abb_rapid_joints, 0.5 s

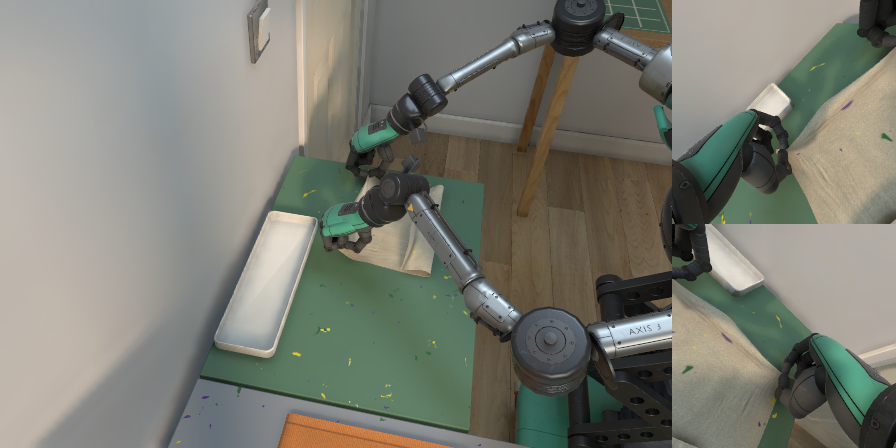R joints 114 42 -114 86 -109 44 -133, 671 -178 18, 0 0 -100, 99 17 0, 0, tips 18 39 106, 20 52 107, 6 43 65, -10 41 58, -21 40 52. L joints 83 23 -70 79 44 -69 44, 670 37 15, -1 0 -100, -98 18 1, 0, tips 16 -41 105, 23 -52 106, 6 -44 66, -10 -40 59, -21 -40 53. Torso joints 151. Base. Camera 521 812 834, 15 -71 -69, -97 -23 2
T_ROB_R: MoveAbsJ [113.7,42.3,-113.5,86.3,-108.6,44.0,-133.4], vmax, fine, tool0;
T_ROB_R: g_MoveTo 0.0;
T_ROB_R: Set_thumb [17.7,38.9,106.0];
T_ROB_R: Set_index [19.6,51.5,107.3];
T_ROB_R: Set_middle [6.4,43.4,64.6];
T_ROB_R: Set_ring [-9.8,40.7,57.8];
T_ROB_R: Set_little [-21.5,40.3,52.4];
T_ROB_L: MoveAbsJ [82.9,22.6,-69.8,78.6,43.7,-69.5,44.0], vmax, fine, tool0;
T_ROB_L: g_MoveTo 0.0;
T_ROB_L: Set_thumb [16.2,-40.6,105.1];
T_ROB_L: Set_index [22.6,-51.7,106.5];
T_ROB_L: Set_middle [6.2,-43.8,66.2];
T_ROB_L: Set_ring [-9.9,-40.3,59.3];
T_ROB_L: Set_little [-21.2,-39.5,53.4];
Set_torso [150.6];
Set_base [0.0,0.0,0.0];

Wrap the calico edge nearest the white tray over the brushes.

T_ROB_R: MoveAbsJ [115.0,43.6,-113.2,88.4,-108.5,45.3,-133.1], vmax, fine, tool0;
T_ROB_R: g_MoveTo 0.6;
T_ROB_R: Set_thumb [19.3,50.1,99.6];
T_ROB_R: Set_index [22.0,41.2,101.0];
T_ROB_R: Set_middle [6.3,45.1,62.5];
T_ROB_R: Set_ring [-10.7,43.3,55.6];
T_ROB_R: Set_little [-21.5,41.2,50.9];
T_ROB_L: MoveAbsJ [83.4,23.3,-69.2,80.4,44.2,-71.2,44.2], vmax, fine, tool0;
T_ROB_L: g_MoveTo 0.2;
T_ROB_L: Set_thumb [18.5,-49.7,99.9];
T_ROB_L: Set_index [20.6,-43.8,102.0];
T_ROB_L: Set_middle [6.2,-44.8,62.4];
T_ROB_L: Set_ring [-9.8,-42.1,56.2];
T_ROB_L: Set_little [-21.2,-40.5,52.0];
Set_base [0.0,0.1,0.0];
